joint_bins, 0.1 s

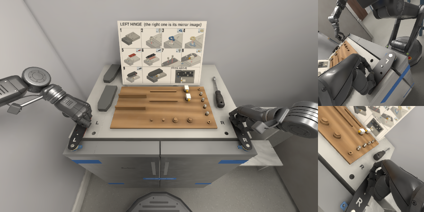R joints 100 87 -106 129 59 -47 38, 416 -322 7, 3 0 -100, 96 26 3, 0, tips 17 35 105, 22 55 108, 6 45 63, -10 43 56, -22 42 51. L joints 98 66 -103 91 131 -79 -94, 414 307 6, -2 -4 -100, 36 93 -5, 0, tips 17 -36 106, 19 -56 108, 6 -45 63, -10 -43 57, -22 -42 51. Torso joints 221. Base. Head 0 43. Camera 130 -1 464, 65 0 -76, 0 -100 0

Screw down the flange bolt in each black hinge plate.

140 119 113 134 111 103 174 2 128 128 128 128 128 128 128 128 128 128 128 128 128 128 128 131 117 123 121 126 112 104 0 128 128 128 128 128 128 128 128 128 128 128 128 128 128 128 128 128 128 128 128 128
